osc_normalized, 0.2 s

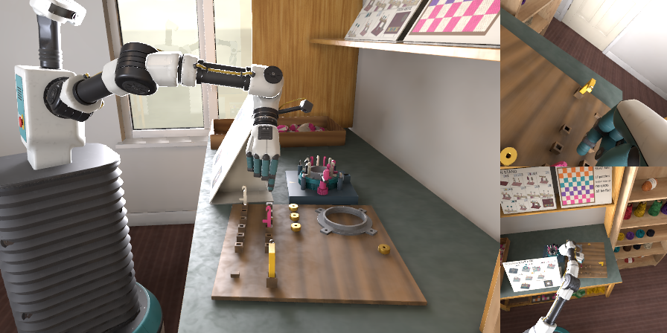R 337 -722 139, 0 0 -100, -66 -75 0, 9, tips 15 30 124, 15 64 126, 7 43 74, -10 40 66, -21 39 59. Base. Camera -191 -1333 477, 57 75 -34, 79 -61 -2

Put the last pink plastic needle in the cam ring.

[-0.034, -0.013, -0.186, 0.004, -0.002, -0.021, 0.82, 0.000, 0.000, 0.000, 0.000, 0.000, 0.000, 0.000, 0.000, 0.000, 0.000, 0.000, 0.000, 0.000, 0.000, 0.000, 0.000, 0.000, 0.000]
